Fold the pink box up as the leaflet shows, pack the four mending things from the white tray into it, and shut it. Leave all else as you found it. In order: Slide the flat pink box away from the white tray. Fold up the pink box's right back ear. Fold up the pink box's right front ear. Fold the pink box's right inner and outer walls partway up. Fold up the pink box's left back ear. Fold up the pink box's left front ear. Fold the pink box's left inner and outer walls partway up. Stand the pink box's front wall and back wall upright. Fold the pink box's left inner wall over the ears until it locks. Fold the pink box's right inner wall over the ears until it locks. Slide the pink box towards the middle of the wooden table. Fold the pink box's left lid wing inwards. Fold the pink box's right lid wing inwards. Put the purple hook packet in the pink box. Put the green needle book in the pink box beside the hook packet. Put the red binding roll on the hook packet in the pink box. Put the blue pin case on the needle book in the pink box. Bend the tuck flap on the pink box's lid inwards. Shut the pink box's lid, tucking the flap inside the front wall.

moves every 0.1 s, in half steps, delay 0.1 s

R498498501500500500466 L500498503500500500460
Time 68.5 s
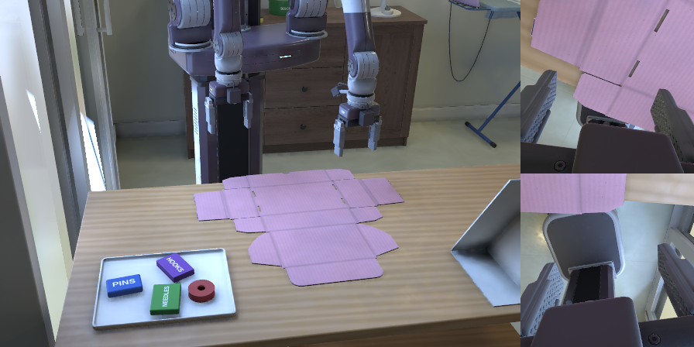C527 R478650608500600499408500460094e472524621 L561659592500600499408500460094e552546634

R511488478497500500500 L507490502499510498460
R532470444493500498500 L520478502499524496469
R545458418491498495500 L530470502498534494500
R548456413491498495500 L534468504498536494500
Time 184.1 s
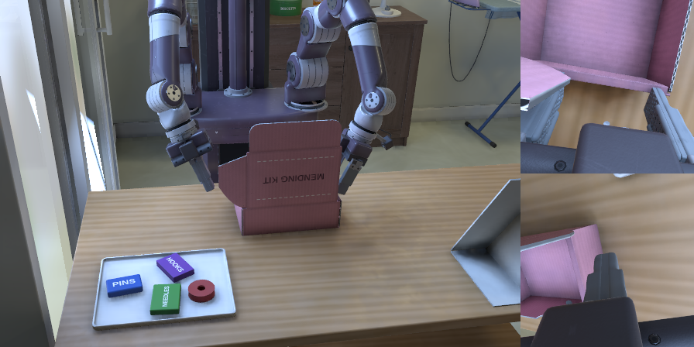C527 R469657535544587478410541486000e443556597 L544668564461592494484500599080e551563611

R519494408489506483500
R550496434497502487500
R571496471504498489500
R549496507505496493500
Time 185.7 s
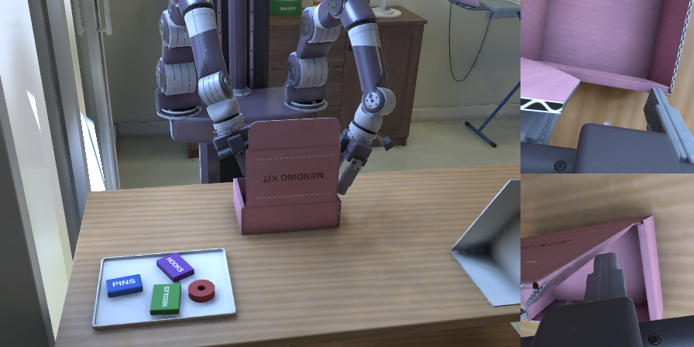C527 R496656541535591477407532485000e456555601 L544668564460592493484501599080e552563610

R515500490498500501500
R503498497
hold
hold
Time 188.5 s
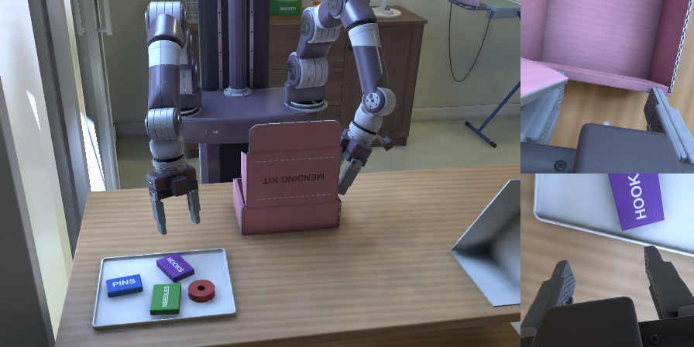C527 R453670513510599487417501445069e445572579 L544668564460591493484501599080e552563610

R481514438497492500500
hold
R500498497
R500498500
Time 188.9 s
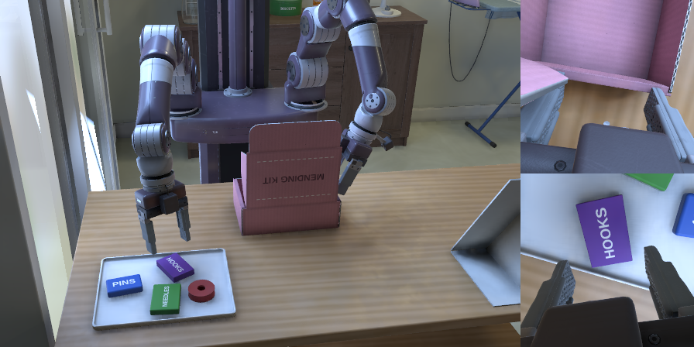C527 R450672502511599487420501440069e442583571 L544668564460592493484501599080e552563610

R502504496
R512524483500498500500
R520544471
R517552476
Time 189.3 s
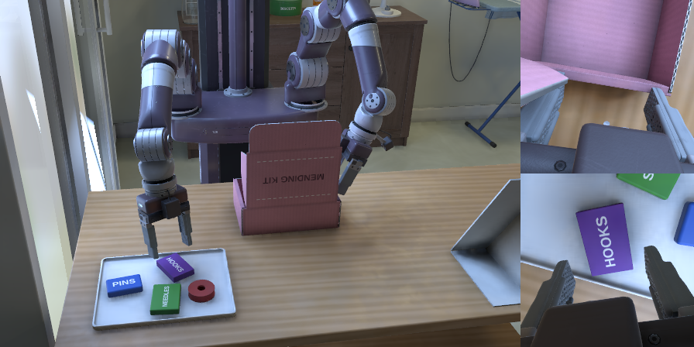C527 R452676500511599487420500440069e443585569 L544668564460591493484501599080e552563610

R510546490498500501497
R503530497
hold
R500502500500500500497
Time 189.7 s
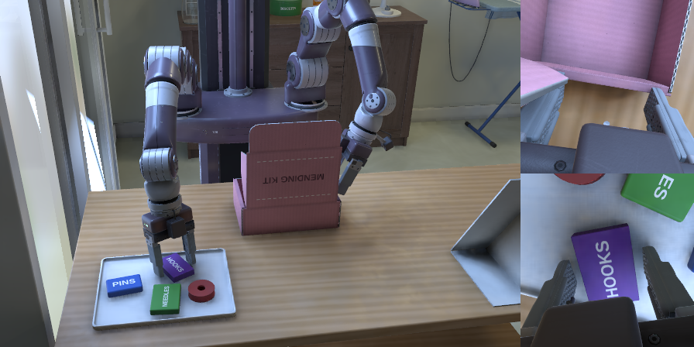C527 R453684497510599486420500440066e444594566 L544668564460591493484501599080e552563610

hold
R501500502500500500497
R500498500
R500498500500500500497
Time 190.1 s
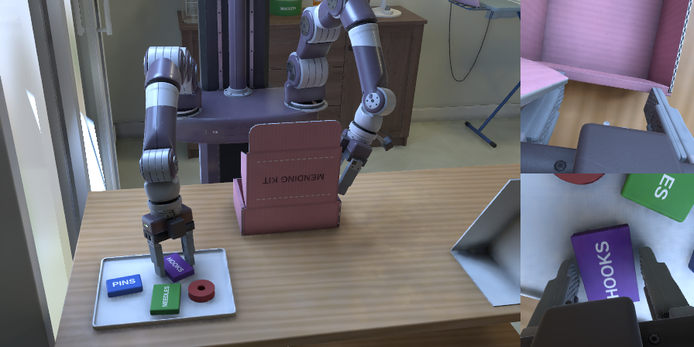C527 R453684498510599486420500440060e444594566 L544668564460591493484501599080e552563610

hold
R501498502500500500497
hold
R500500500500500500497
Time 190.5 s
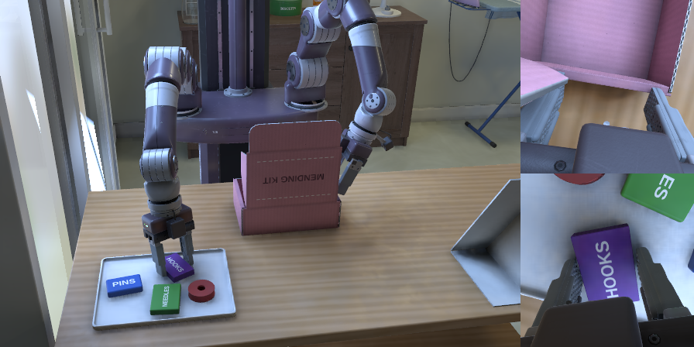C527 R453684497510599486420500440054e444594566 L544668564460591493484501599080e552563610

R500500500
R500500500500500500497
hold
R501494502500500500497
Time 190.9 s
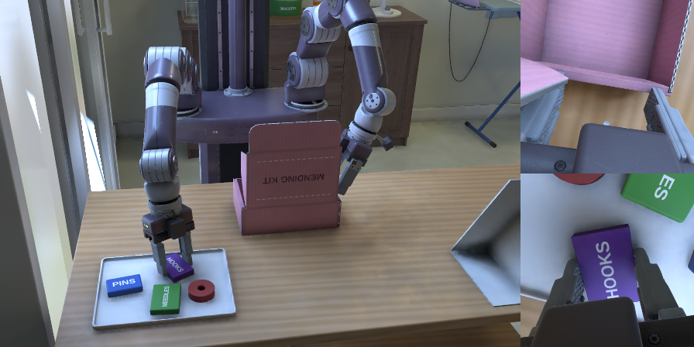C527 R453684497510599486420500440049e444594566 L544668564460591493484501599080e552563610

R500470510
R502446522500502500500
R509446552500510500500
R517458581500516500500
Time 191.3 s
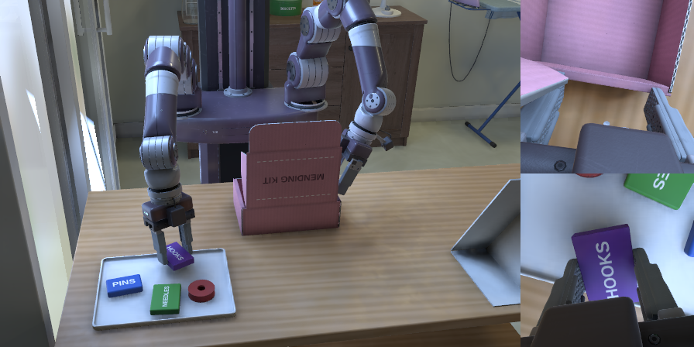C527 R454677501510598486419500441049e444588568 L544668564460591493484500599080e552563610

R522466598500518500500
R523472602502520499500
R521474603503522500500
R523474605503520500500
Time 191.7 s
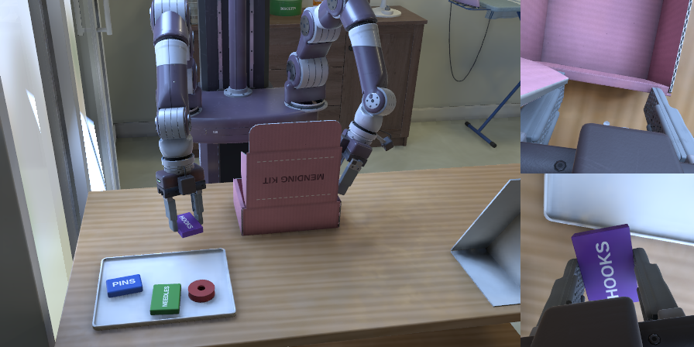C527 R458670521508598484412500453049e447570581 L544668564460591493484500599080e552563610

R523476605503520500500
R524476604503522500500
R524476604503520500500
R530478601503520500500
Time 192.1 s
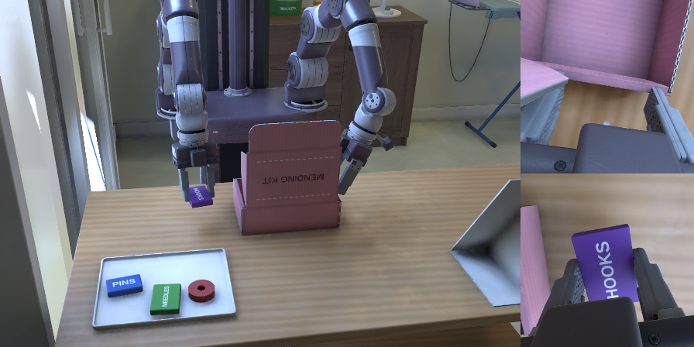C527 R463664543506598483405500468049e450558596 L544668564460591493484501599080e552563610

R554484580503518500500
R579490554501514502500
R599494534501510502500
R607498522502506499500
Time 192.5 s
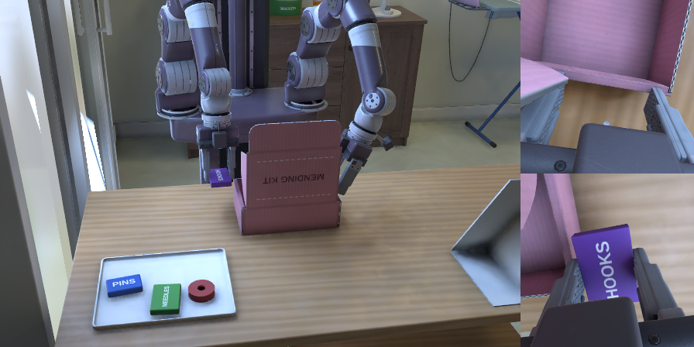C527 R477661559503598482402499479049e454552609 L544668564460591493484501599080e552563610

R609500515502506499500
R608502510
R609506502500502497500
R610510496500502497500
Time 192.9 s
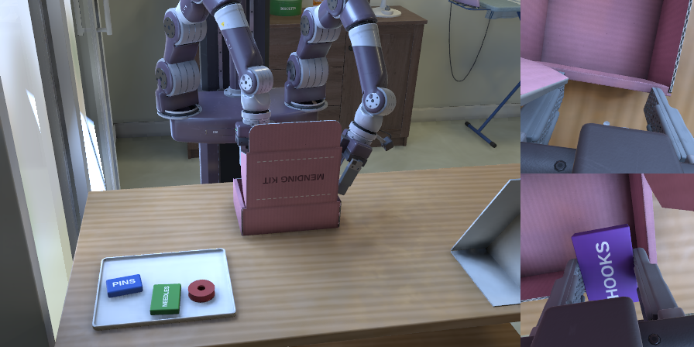C527 R500661562502598483401499483049e466555609 L544668564460591493484501599080e552563610

R608516490
R601526488
R571552486
R536576487
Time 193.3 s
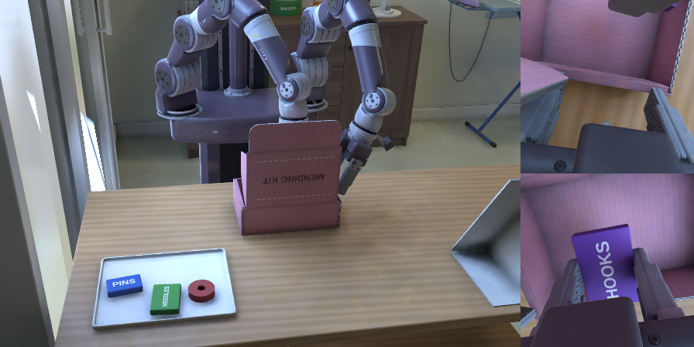C527 R521666560502599483401499484049e479563605 L544668564460591493484501599080e552563610

R512582490
R503572495e528538475 Le499508493
R500550497
R499530498
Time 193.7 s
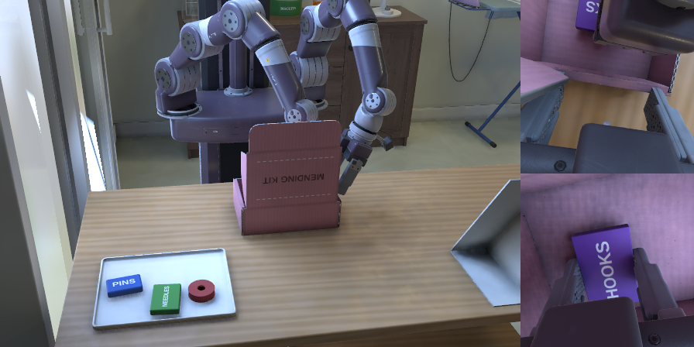C527 R524682558502599483401500484049e487573599 L544668564460591493484501599080e552563610

R499514498
hold
hold
R500502500500500500513
hold
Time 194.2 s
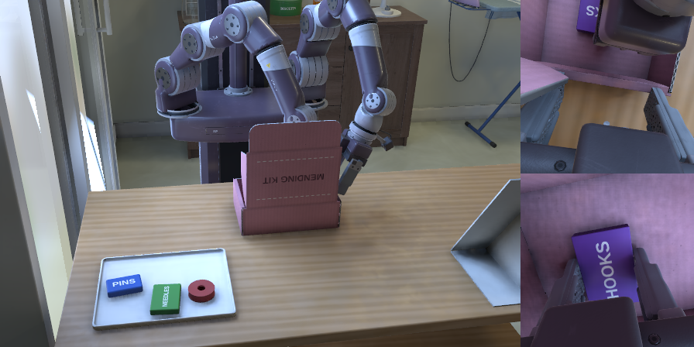C527 R524684558503599483401500484049e488575598 L544668564460591493484501599080e552563610

hold
hold
R497476500
R495434504
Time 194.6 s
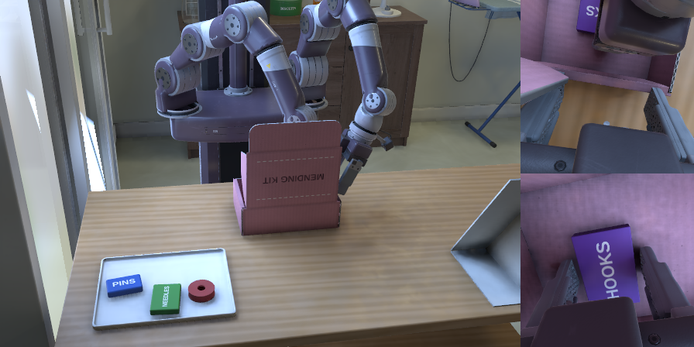C527 R524685558503599483401500484062e488576598 L544668564460591493484501599080e552563610

R479412506
R455416511
R428436509
R408460507
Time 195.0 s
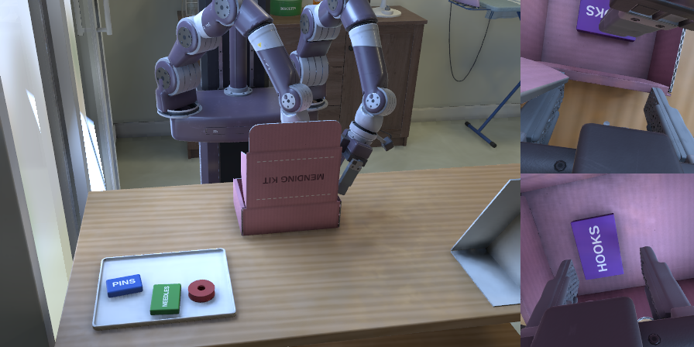C527 R519669560503598483401501484062e481565603 L544668564460591493484501599080e552563610

R398478500
R393488494497500503500
R393494488493502501500
R395496484492502499500
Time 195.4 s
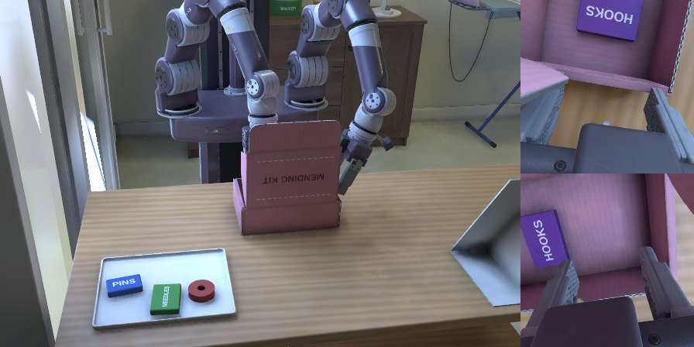C527 R499663560503598482401500484062e467556607 L544668564460591493484501599080e552563610

R395498481492502499500
R393500478490504500500
R404502464491504502500
R426504439493502501500
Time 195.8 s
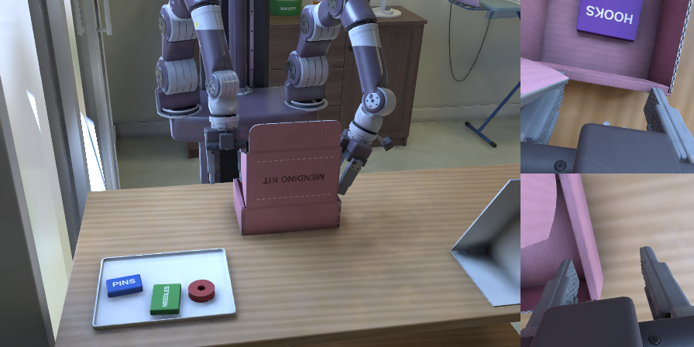C527 R476663556505597475401501486062e456552608 L544668564460591493484501599080e552563610

R446508417493502501500
R464510404494504502500
R475512395494504502500
R478512392493502501500
